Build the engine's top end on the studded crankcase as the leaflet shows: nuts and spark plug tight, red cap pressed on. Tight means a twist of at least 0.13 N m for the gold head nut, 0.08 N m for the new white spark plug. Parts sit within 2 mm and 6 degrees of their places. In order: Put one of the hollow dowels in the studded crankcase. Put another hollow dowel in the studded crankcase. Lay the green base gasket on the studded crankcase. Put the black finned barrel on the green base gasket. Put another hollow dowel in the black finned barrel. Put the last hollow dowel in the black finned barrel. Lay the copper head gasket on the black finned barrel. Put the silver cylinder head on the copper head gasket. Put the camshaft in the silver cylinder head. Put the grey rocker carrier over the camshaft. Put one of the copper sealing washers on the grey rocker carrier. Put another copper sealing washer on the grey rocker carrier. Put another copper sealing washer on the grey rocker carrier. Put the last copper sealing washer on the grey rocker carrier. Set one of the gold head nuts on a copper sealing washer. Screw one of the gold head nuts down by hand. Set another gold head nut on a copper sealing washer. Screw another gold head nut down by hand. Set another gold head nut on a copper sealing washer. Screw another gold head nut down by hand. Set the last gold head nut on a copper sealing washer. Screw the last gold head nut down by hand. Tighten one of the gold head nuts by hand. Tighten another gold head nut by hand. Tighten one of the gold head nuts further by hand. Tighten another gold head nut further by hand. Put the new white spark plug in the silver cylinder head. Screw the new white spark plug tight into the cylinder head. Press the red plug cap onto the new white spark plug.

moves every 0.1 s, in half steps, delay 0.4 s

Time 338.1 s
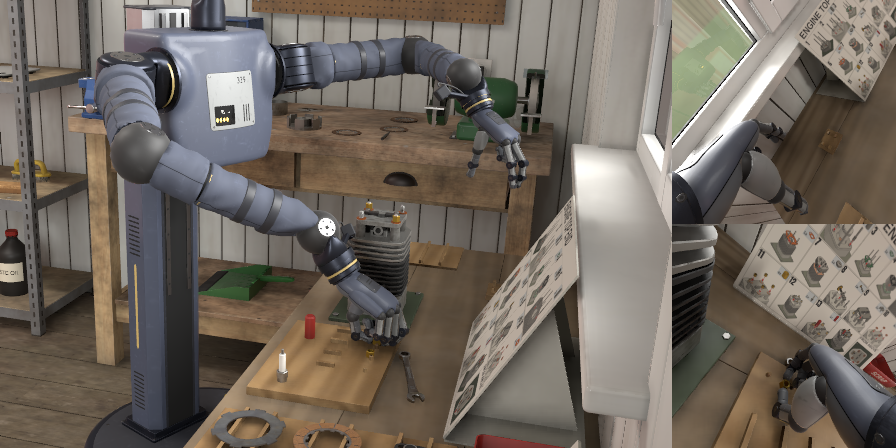C517 R526658573501600500594499467004t517533607i518560608m506544574r490540566l479539560e431576566 L588605671499600500426499568094t515508624i524399625m506399625r490459566l479461560e552553766

Rm500500497
Rt500504499i500495499m500500497r500500497l501501497
Rm500500497r500500497
Ri501495498m500500497l500500498
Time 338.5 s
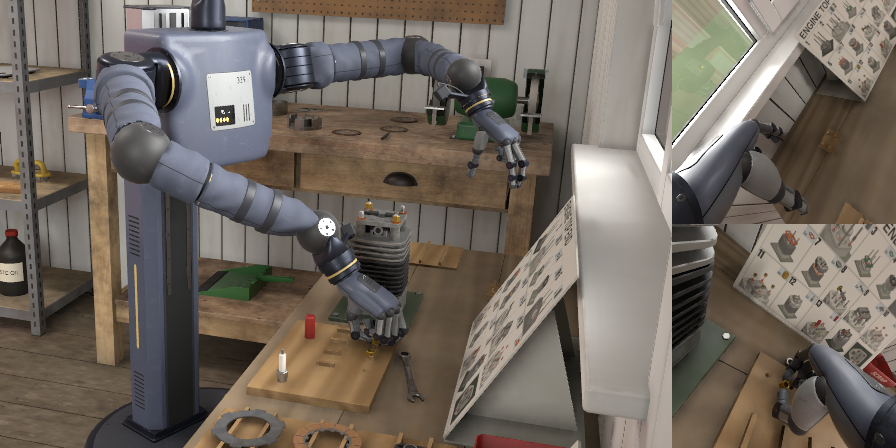C517 R526658573501600500594499467003t518533606i519559607m506544572r490540564l479539558e431576566 L588605671499600500426499568094t515508624i524399625m506399625r490459566l479461560e552553766

Rt500505498m500500497r500500497l500500498
Rt500504499i501496498m500500497l500500498
R500498500t500502499i500498499m500500497r500501498l500501498
R500488500m500500499r500502500l500501500
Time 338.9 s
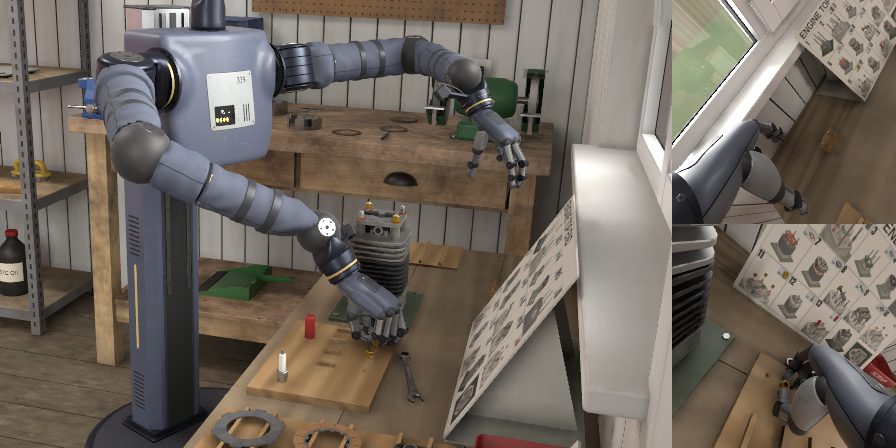C517 R526658573501600500594499467002t518534606i518558608m506544568r490540561l479540555e431576566 L588605671499600500426499568094t515508624i524399625m506399625r490459566l479461560e552553766

R499474504500502500500i500497499m500500501
R495456517500508500500m500500502l500500501
R493444532500512500500e497472494
R491432543500516500500
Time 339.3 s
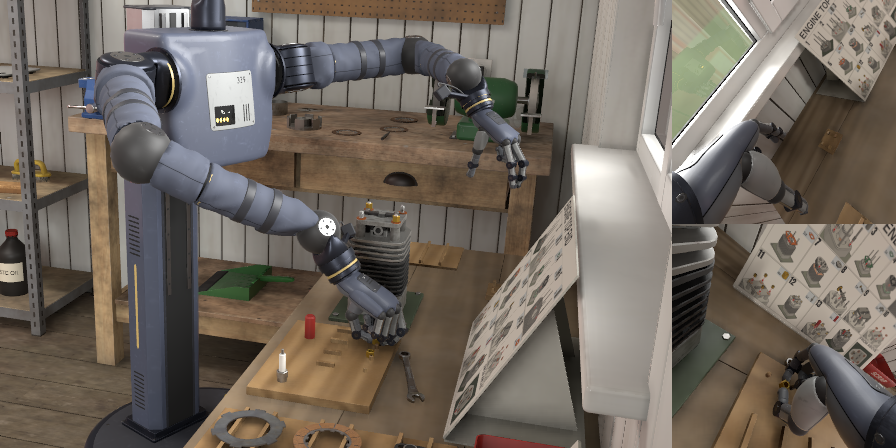C517 R526657573501600500594499467003t517534606i518559608m506544565r490541558l479540553e430575566 L588605671499600500426499568094t515508624i524399625m506399625r490459566l479461560e552553766

R491420551500518500500
R490416556500520503500t501503499i501496497
R489416554500520503500i501495497m500500499e517458502
R489416554500520500500m500501498r499501499l500500499e520456505 Le500502500
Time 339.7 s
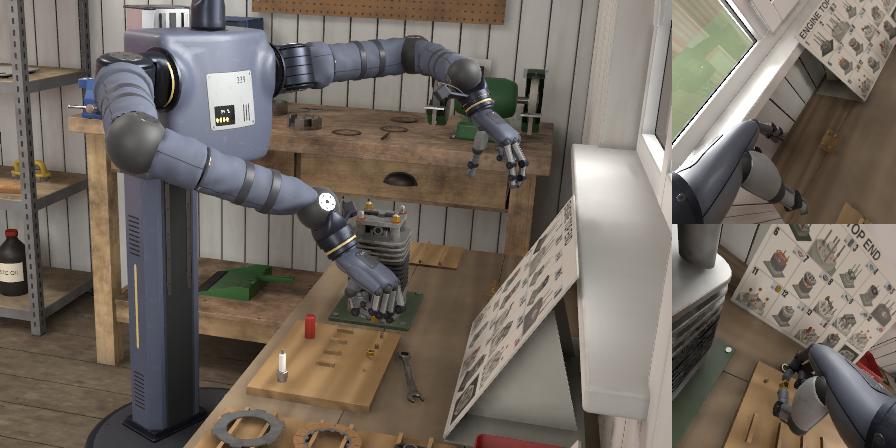C517 R525645579501600500591499459002t517534606i518559609m506544567r490542559l478541554e429570565 L588605671499600500426499568094t515508624i524399625m506399625r490459566l479461560e552553766

R490414556501520501500t500504498r499501498l500501498e526458507 Le500502500
R490416556501520501500m500501498e530458511
R489420557500520503500m500500498r500501498l500501498e539458516
R488442564500524503500i501495498m500500498e549466523
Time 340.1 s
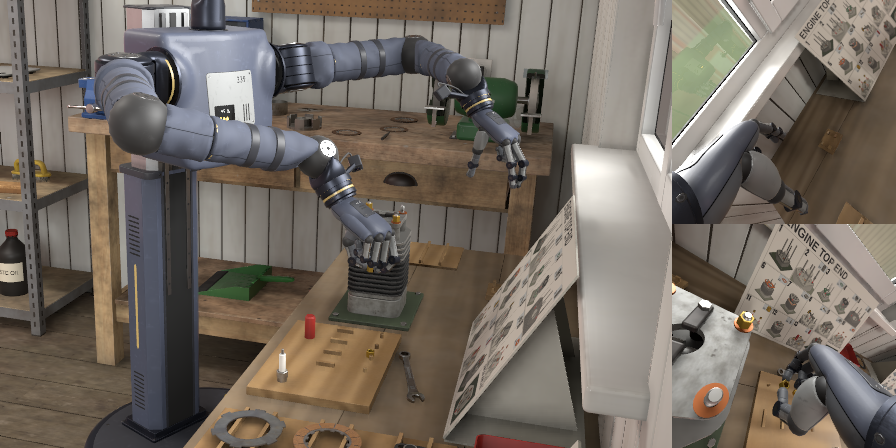C517 R522626591501600500584499445003t518534606i518558608m506544566r490542559l478541554e432562565 L588605671499600500426499568094t515508624i524399625m506399625r490459566l479461560e552553766

R488468570500526500500e555476528
R490490556500520500500e548492524 Le499498499
R495502536500514503500
R497506516
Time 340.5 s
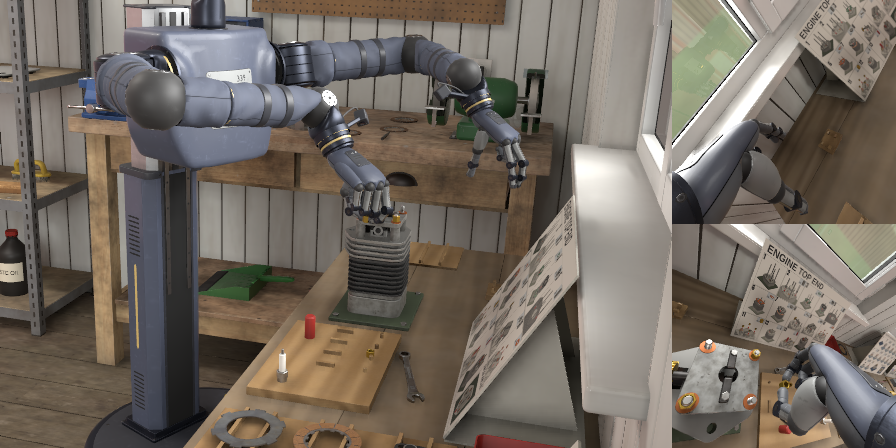C517 R520609604501600500573499432003t518534606i518558608m506545564r490543557l478542551e440553568 L588605671499600500426499568094t515508624i524399625m506399625r490459566l479461560e552553766

Rt500502499i500497498m500500501r500499501l501500501
Rt500501500m500500503r500499502l501499502
Rr500499503
R501500501m500499503l501499502
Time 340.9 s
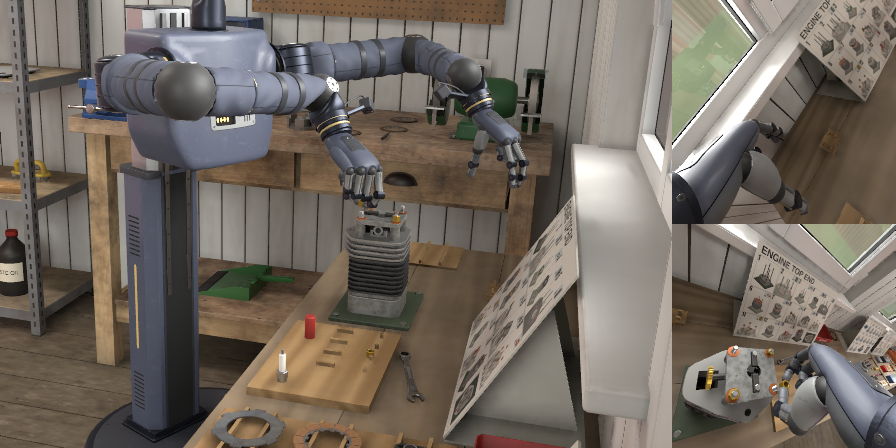C517 R518609613500600500565499424003t518534606i518558608m506545563r490543556l478542551e447553572 L588605671499600500426499568094t515508624i524399625m506399625r490459566l479461560e552553766

R501504501499500499500
R503508500496500496500
R503510500
R501512501
